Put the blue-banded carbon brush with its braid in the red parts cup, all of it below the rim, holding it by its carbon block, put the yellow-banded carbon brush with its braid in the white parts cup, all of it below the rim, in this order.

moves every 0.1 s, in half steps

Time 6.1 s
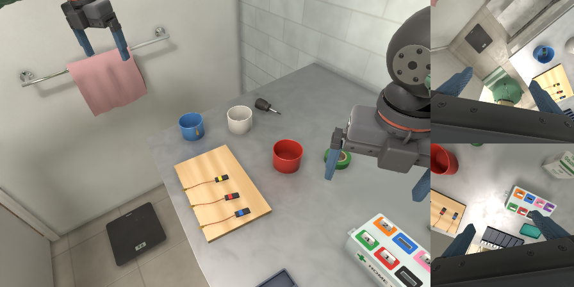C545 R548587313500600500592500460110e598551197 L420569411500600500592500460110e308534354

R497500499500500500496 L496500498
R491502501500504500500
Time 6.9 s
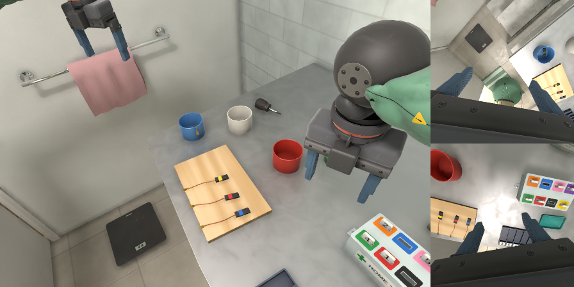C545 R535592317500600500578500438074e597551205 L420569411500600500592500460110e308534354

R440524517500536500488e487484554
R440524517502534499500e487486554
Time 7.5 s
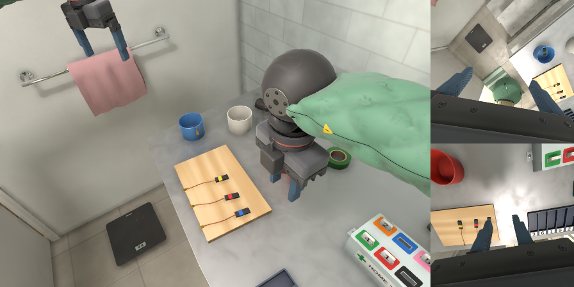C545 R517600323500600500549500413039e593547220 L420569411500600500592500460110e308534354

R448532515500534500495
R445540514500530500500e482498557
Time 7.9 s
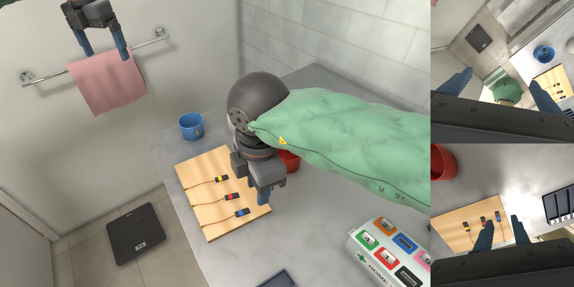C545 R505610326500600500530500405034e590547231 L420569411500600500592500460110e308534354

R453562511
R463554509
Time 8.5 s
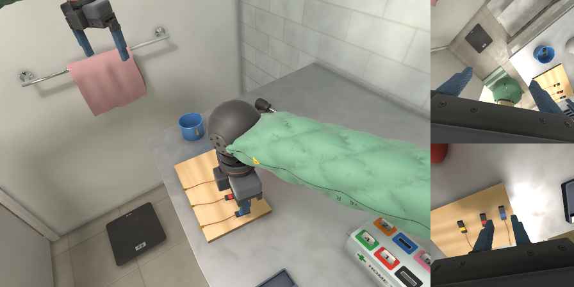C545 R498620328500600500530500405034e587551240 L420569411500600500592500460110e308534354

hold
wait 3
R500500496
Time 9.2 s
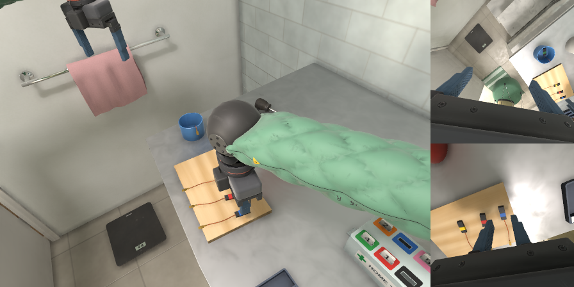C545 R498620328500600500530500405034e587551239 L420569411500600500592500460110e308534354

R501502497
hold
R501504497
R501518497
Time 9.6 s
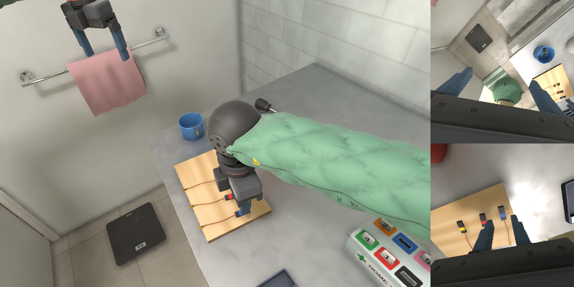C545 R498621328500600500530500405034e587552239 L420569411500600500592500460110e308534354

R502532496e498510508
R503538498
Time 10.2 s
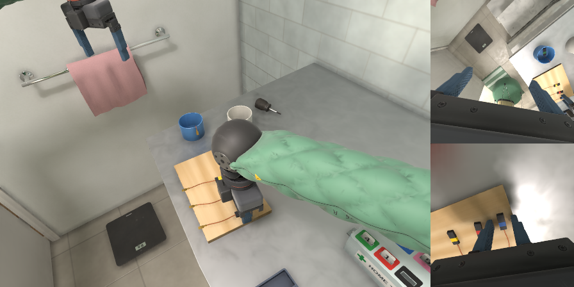C545 R499630328500600500530500405034e587556240 L420569411500600500592500460110e308534354

hold
R499500498500500500466
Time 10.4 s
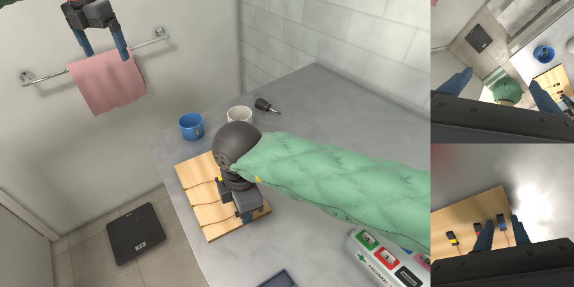C545 R499631328500600500530500405034e587556240 L420569411500600500592500460110e308534354

hold
hold
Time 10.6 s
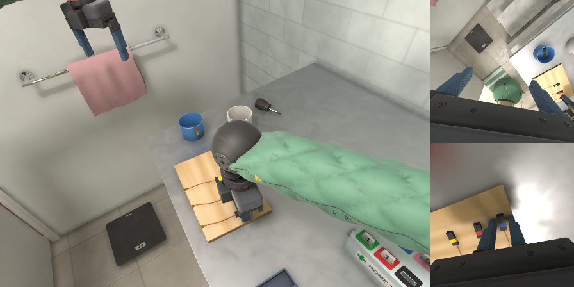C545 R499630328500600500530500405013e587556240 L420569411500600500592500460110e308534354

hold
hold
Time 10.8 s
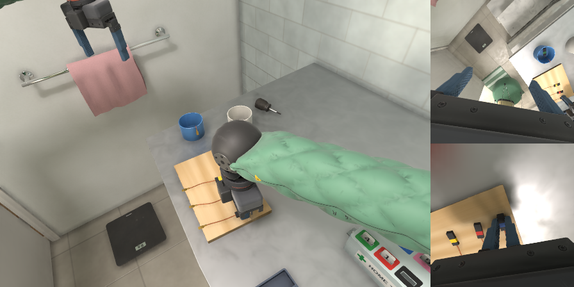C545 R499630328500600500530500405012e587556240 L420569411500600500592500460110e308534354

R501492497
R498478497
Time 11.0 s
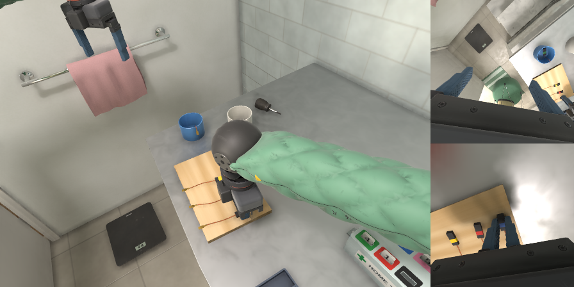C545 R499630328500600500530500405012e587556240 L420569411500600500592500460110e308534354

R495460496
R495444496e494472502
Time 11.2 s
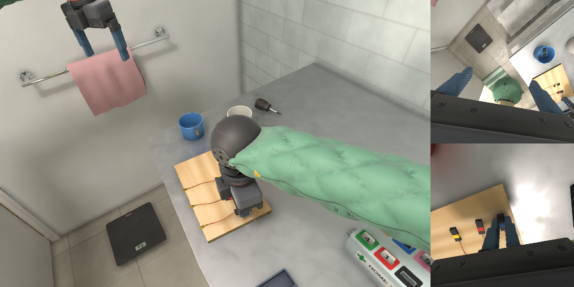C545 R498626328500600500530500405012e587554240 L420569411500600500592500460110e308534354

R495424496e491462501
R493412497e491460501
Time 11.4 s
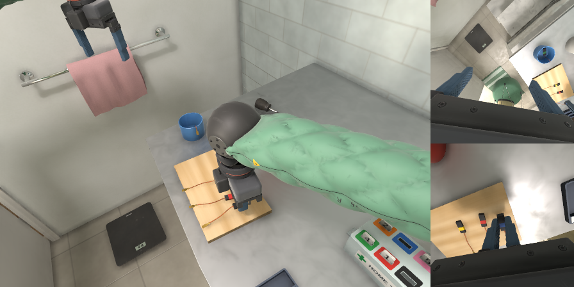C545 R498618328500600500530500405012e587550239 L420569411500600500592500460110e308534354

R502406506e489460502
R516408518e489464502
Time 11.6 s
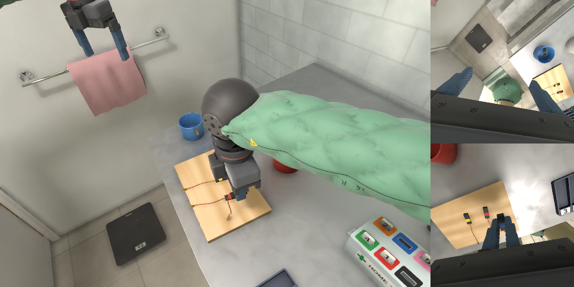C545 R498608328500600500530500405012e586545238 L420569411500600500592500460110e308534354

R536422534e490474504
R554446551e492488510
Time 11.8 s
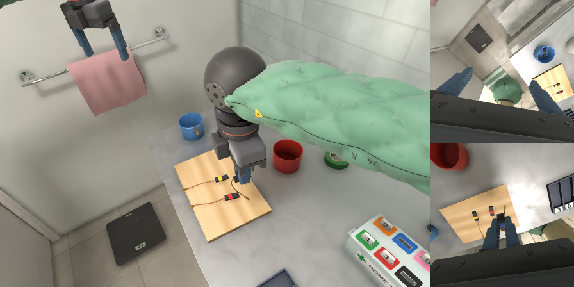C545 R501599332500600500530500405012e585542237 L419569411500600500592500460110e308534354

R566472562e494500516
R574492567e492506521
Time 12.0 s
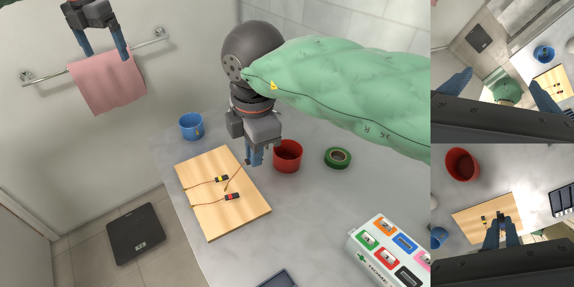C545 R508595339500600500530500405012e585542238 L420569411500600500592500460110e308534354

R575502569e492510524
R575502569e489512528
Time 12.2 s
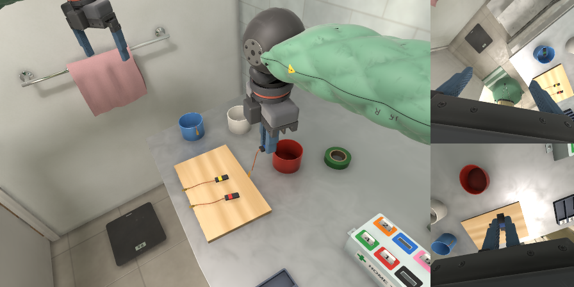C545 R516595346500600500530500405012e585542240 L420569411500600500592500460110e308534354

R574502567e487512535
R573504565e487512535
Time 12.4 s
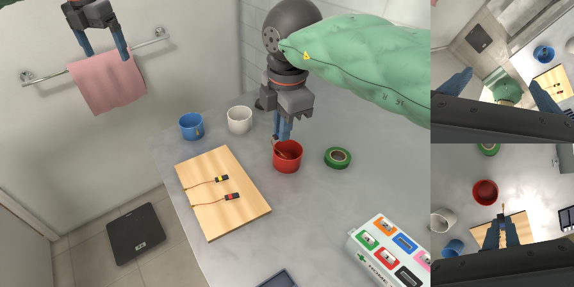C545 R524595354500600500530500405012e584543242 L420569411500600500592500460110e308534354

R565504558e485510536
R553502547
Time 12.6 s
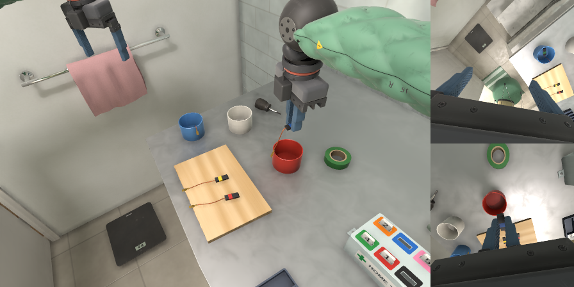C545 R531596360500600500530500405012e583544244 L420569411500600500592500460110e308534354

R540502536
R528502525
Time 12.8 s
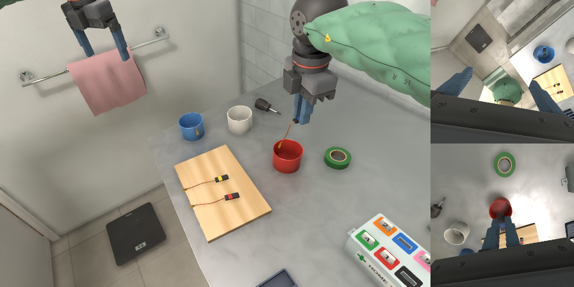C545 R536596365500600500530500405012e582545246 L420569411500600500592500460110e308534354

R516502514
R505500504
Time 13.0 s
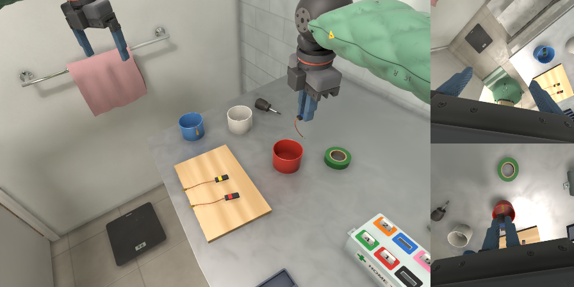C545 R538596366500600500530500405012e582545247 L420569411500600500592500460110e308534354

R502500499
hold
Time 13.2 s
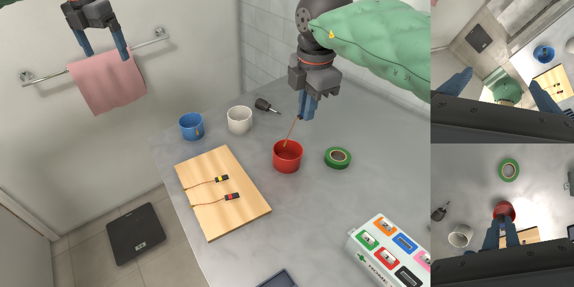C545 R538596367500600500530500405012e582545247 L420569411500600500592500460110e308534354

hold
hold
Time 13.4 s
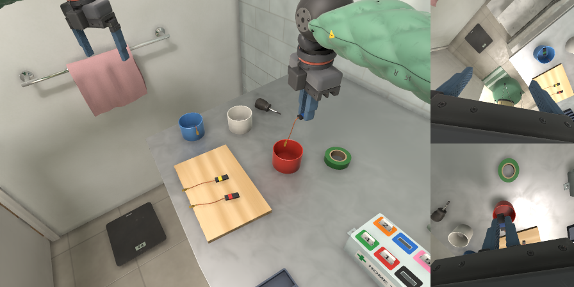C545 R538596367500600500530500405012e582545247 L420569411500600500592500460110e308534354

hold
hold
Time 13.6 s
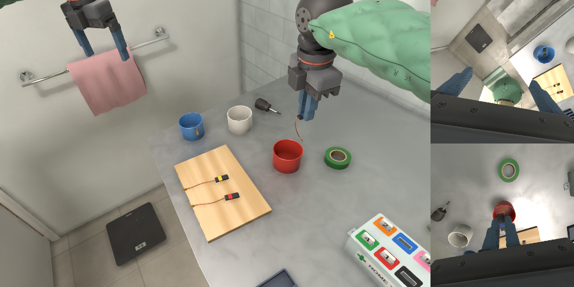C545 R538596367500600500530500405012e582545247 L420569411500600500592500460110e308534354

hold
hold
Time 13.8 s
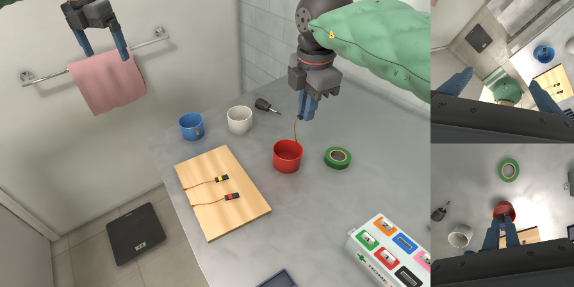C545 R538596367500600500530500405012e582545247 L420569411500600500592500460110e308534354

hold
hold
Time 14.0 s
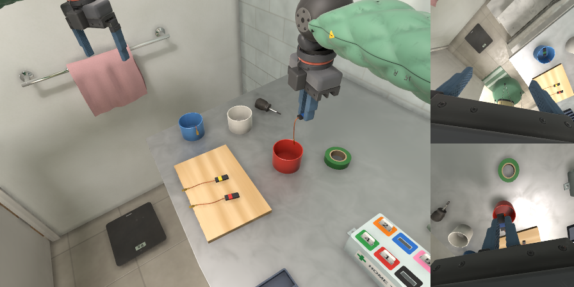C545 R538596367500600500530500405012e582545247 L420569411500600500592500460110e308534354

hold
R502518499
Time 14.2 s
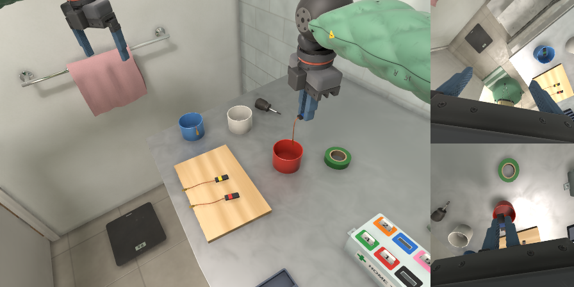C545 R538596367500600500530500405012e582545247 L420569411500600500592500460110e308534354

R504538500
R507560500
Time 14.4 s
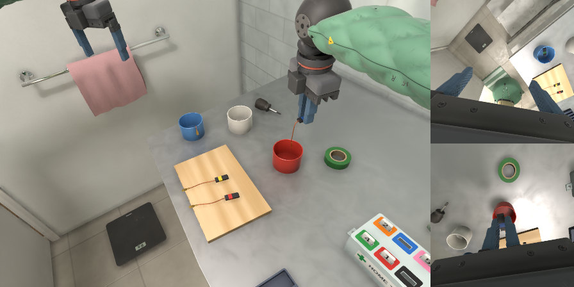C545 R538599367500600500530500405012e582547247 L420569411500600500592500460110e308534354

R507570500e497528518
R496568498
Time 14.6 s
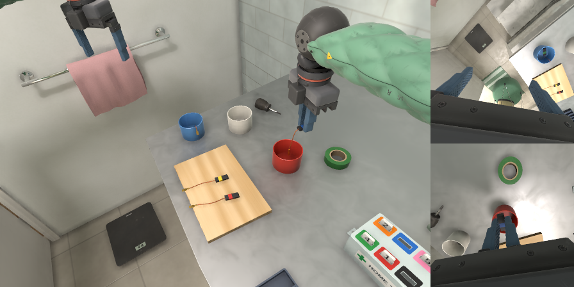C545 R539607367500600500530500405012e583550247 L420569411500600500592500460110e308534354

R480554491
R464544485
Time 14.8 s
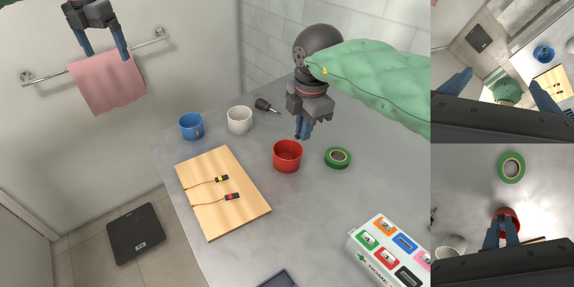C545 R537613367500600500530500405012e583552248 L420569411500600500592500460110e308534354

R457540485
R466544488
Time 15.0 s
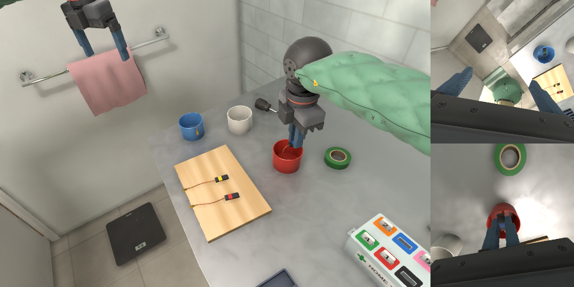C545 R533617365500600500530500405012e583554248 L420569411500600500592500460110e308534354

R484550494
R497554495
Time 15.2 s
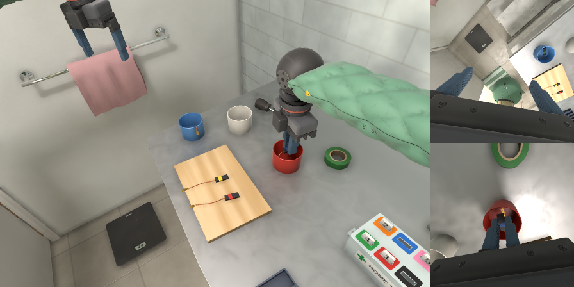C545 R531622365500600500530500405012e583556249 L419569411500600500592500460110e308534354

R502550499e493520519
R502538499
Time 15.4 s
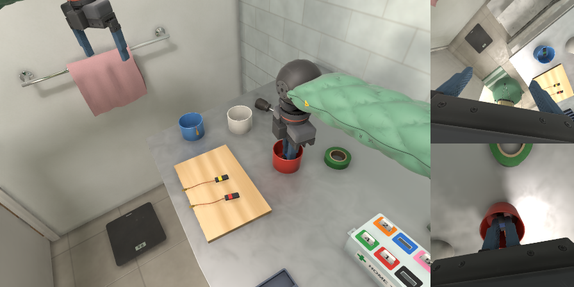C545 R531628365500600500530500405012e583558250 L420569411500600500592500460110e308534354

R501526497500500500510
R500514496500500500509
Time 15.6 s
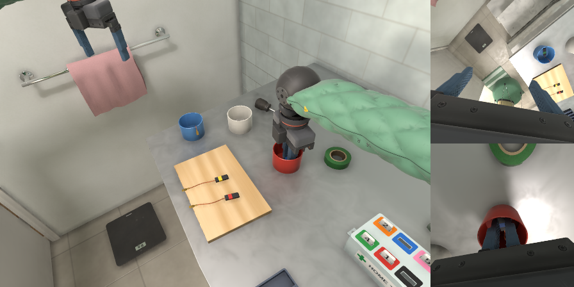C545 R531631365500600500530500405012e583559250 L420569411500600500592500460110e308534354

hold
hold
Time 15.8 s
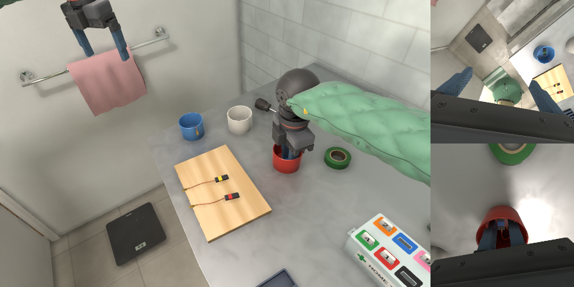C545 R531631365500600500530500405022e583559250 L420569411500600500592500460110e308534354

hold
hold
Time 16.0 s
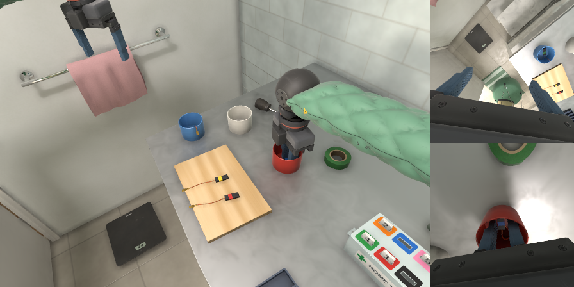C545 R531631365500600500530500405021e583559250 L420569411500600500592500460110e308534354

hold
hold
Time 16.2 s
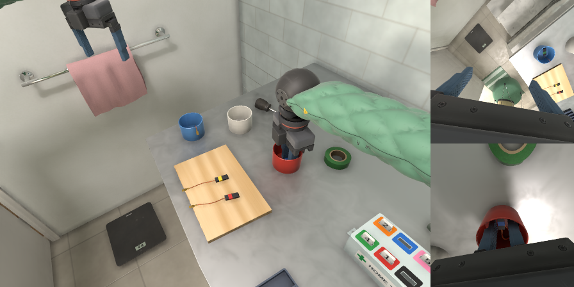C545 R531631365500600500530500405021e583559250 L420569411500600500592500460110e308534354

R499484498
R499466498
